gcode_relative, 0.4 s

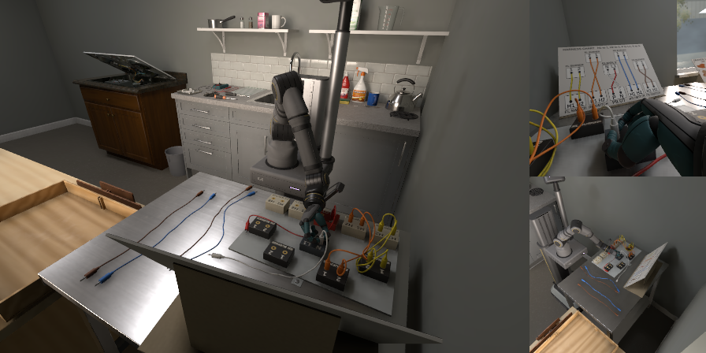R 491 313 133, 51 67 -54, 85 -49 20, 1, tips 19 30 90, 15 49 91, 6 38 53. Base. Camera 1020 419 621, -77 -41 -49, -47 88 1

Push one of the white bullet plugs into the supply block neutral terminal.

G91 G1 X0.9 Y0.0 Z5.8 A0.0 B0.0 C0.0 S1.5
M100 (thumb) 1.0 -20.4 11.9
M100 (index) -4.0 19.2 11.5
